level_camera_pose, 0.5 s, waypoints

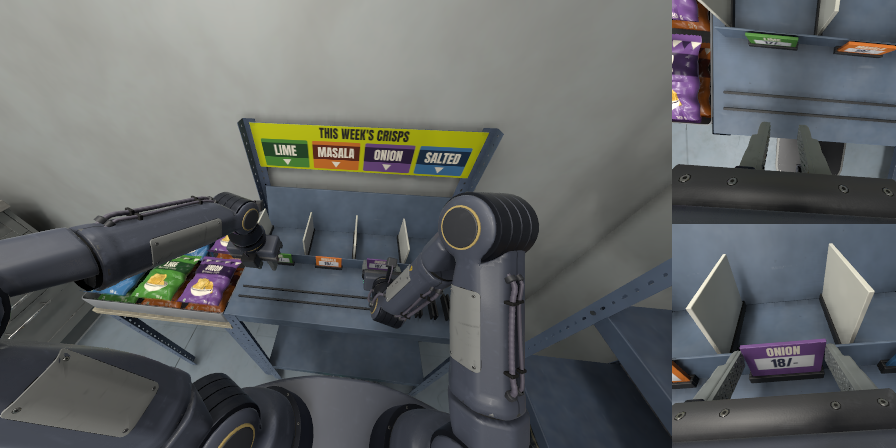R 147 623 435, 10 45 89, 99 0 -11, 89. L -186 501 352, 2 98 17, 99 0 -11, 30. Base. Camera 1543, 0 70 71, 100 0 0
R537656359510545589599500489089 L454625338502598517599500489030 B500500500

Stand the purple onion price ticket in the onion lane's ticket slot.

R537656359510545589599500489072
